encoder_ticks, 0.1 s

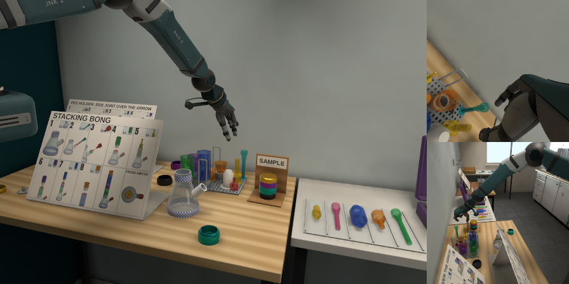R joints 16 62 74 2 -30, 753 -205 188, 7 -33 -94, 99 12 3, 32, tips 15 12 125, 15 75 125, 6 43 75. Torso joints 804. Base. Camera -213 -715 466, 82 50 -27, 52 -85 2
2232,2754,2886,2067,1710,32,15,12,125,15,75,125,6,43,75,804,0,0,2048

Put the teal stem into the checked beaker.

2231,2863,2694,2154,1699,24,15,17,125,15,71,125,6,44,75,804,0,0,2048
